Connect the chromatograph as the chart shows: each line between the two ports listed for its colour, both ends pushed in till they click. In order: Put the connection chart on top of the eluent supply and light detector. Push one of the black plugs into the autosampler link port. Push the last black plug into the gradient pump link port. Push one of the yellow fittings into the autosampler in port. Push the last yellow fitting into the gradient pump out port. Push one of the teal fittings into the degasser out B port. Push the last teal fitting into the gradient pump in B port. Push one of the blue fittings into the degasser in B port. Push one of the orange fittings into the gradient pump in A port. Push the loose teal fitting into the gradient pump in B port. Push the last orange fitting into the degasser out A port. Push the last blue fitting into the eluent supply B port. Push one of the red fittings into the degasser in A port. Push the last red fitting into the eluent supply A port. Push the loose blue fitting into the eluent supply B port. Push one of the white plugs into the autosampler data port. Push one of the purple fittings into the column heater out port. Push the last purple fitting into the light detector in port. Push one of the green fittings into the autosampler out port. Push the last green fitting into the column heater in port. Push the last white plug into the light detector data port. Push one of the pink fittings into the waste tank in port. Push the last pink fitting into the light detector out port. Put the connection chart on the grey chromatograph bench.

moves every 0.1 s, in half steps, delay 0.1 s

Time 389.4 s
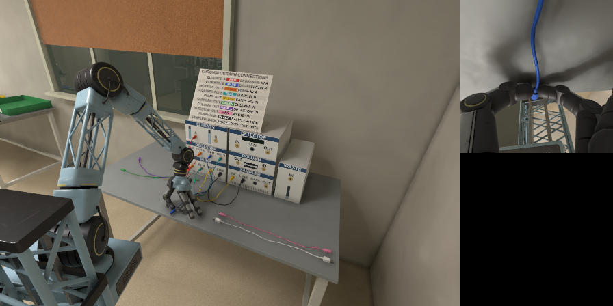C527 R441690469489592463588492453005t500483657i530624658m500511659r470624658e391538446

R500474500t500507496i500493506m500488494r500493506
R500470500i500492506r500492506
R500464500i500492506r500492506
R500464500i500492506m500489494r500492506
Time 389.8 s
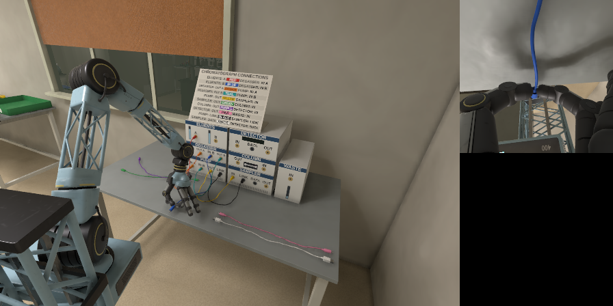C527 R441684469489592463588492453005t500483658i530614666m500511659r470614665e391534442

R500478500t500508496i500492505r500492505
Ri500492505r500492505
Ri500493504r500494504
Ri500492504r500493504
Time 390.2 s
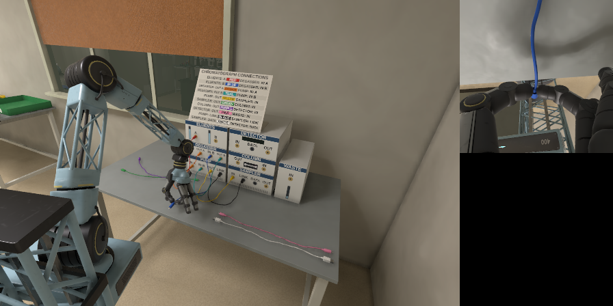C527 R441681469489592463588492453005t500483658i530605672m500511659r470605672e390533440

R501492502r500496502
R505472503i500495503
R511448506500494500500i500495502r500498501
R516428510499478498500
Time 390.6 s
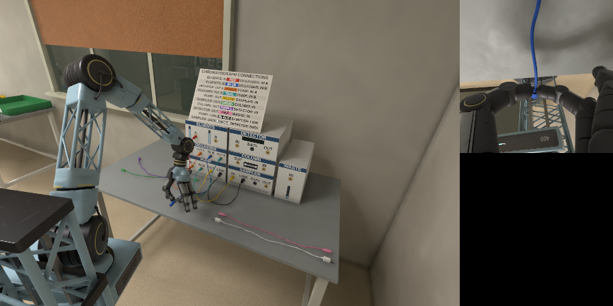C527 R442675470490592463589492454005t500483658i530597675m500511659r470601674e390531436

R519418513497458500500t500509494m500488493r500497501
R516424512497440500500t500511493m500485491
R516434512497428497500t500512492m500483489r500498501
R516444512497424497500t500514491m500480488r500497501
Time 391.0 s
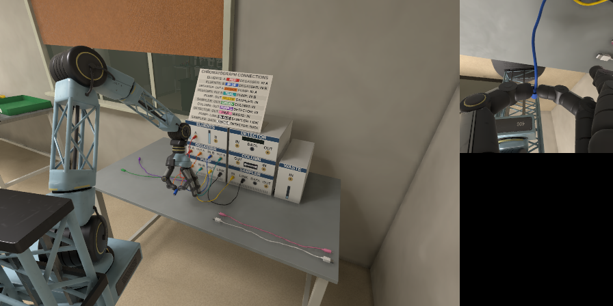C527 R446659472506592461599490492005t500483658i530595676m500511659r470598675e389524425

R515448514497424497500t500515490m500478486
R516454512497424497500t500516489m500477485
R516456512497426497500
R518460514499426496500t500517488
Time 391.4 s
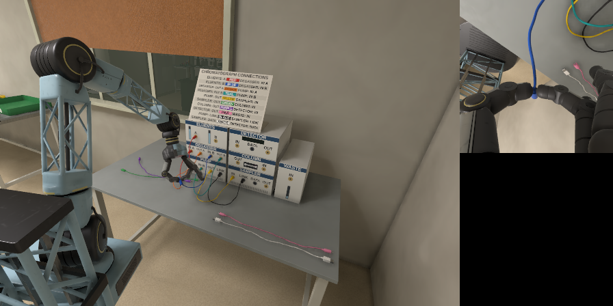C527 R450649475527591470588489546004t500483659i530595676m500510659r470595676e389518412

R519460518499424496500t500518489m500475484
R517462517500424497500
R520466517500426497500
R523468517502426496500t500519487m500475483
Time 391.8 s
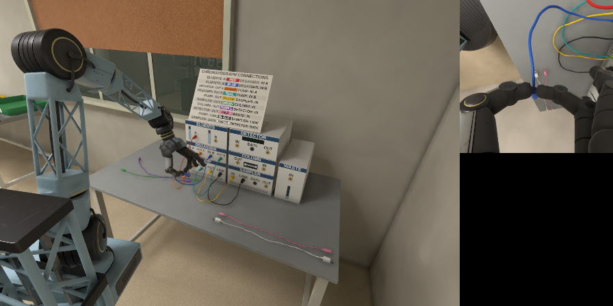C527 R454641479541590489550487586004t500482660i530595676m500509659r470595676e393513397

R523468520503426497500
R521470521503426497500
R523474523503428497500
R521480524504436499500
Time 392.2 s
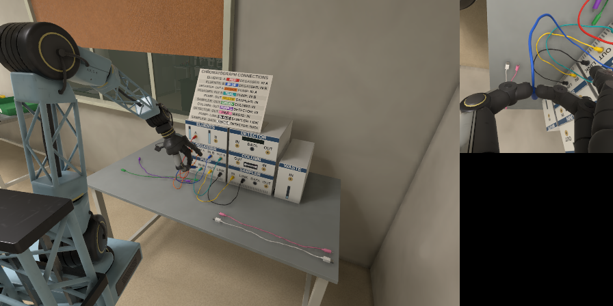C527 R459635484543589514498486599003t500482660i530595676m500508659r470595676e397511383

R520482523503444500500
R516486521503450500500
R513490521503458500500
R513492518503462500500
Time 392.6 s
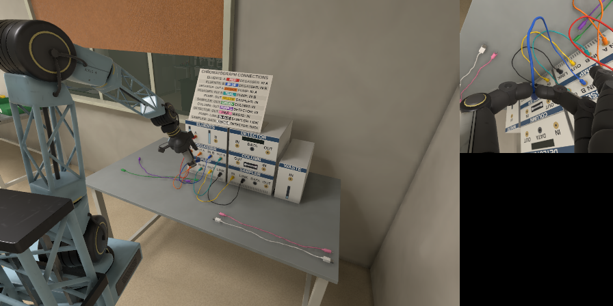C527 R462632489535589530462484591003t500482660i530595676m500508659r470595676e399510378

R511492519503464500500
R513492518503464500500
R513494518501466502500
R513494521501468502500
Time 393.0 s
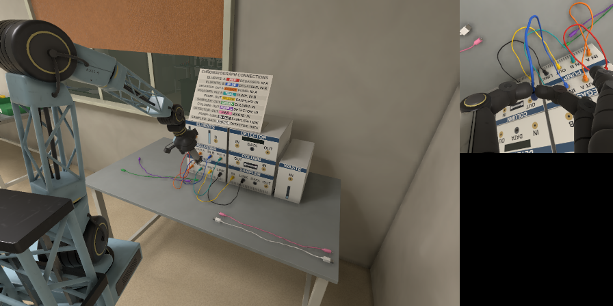C527 R464630493525589539440483578003t500482661i530595676m500508658r470595676e400510379

R511494522503468500500
R510496520503466500500t500521486m500478486
R513496521503466500500m500482490
R515496527501464502500
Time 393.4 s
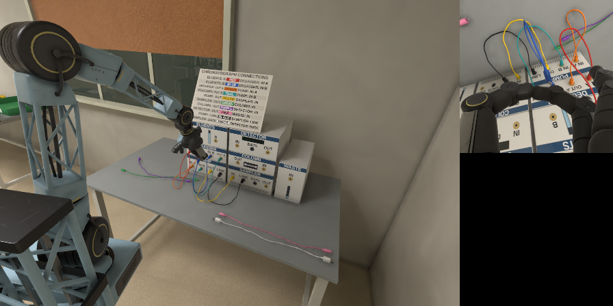C527 R467629498515588545423483561000t500485659i530595676m500503655r470595676e401511383

R514498528501464502500
R515498529501464502500t500518488m500481489
R522498547503462500500
R533498574503462500500
